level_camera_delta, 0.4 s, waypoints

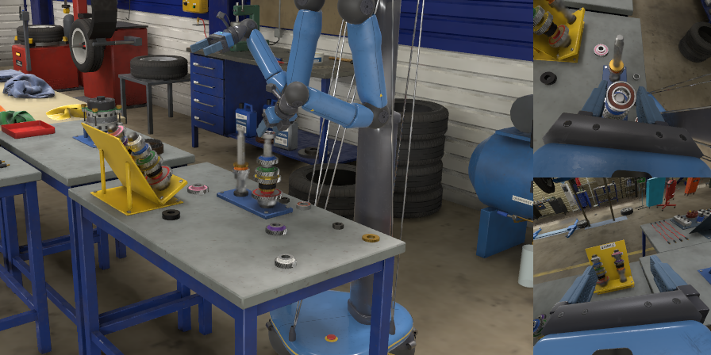R -246 322 2647, -79 31 -52, -55 0 84, 94. L 11 536 2240, -38 67 64, 86 0 51, 51. Base. Camera 815, 0 30 95, 100 -1 0

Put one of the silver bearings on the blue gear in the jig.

R500500500 L500525500500498500490 B500500500
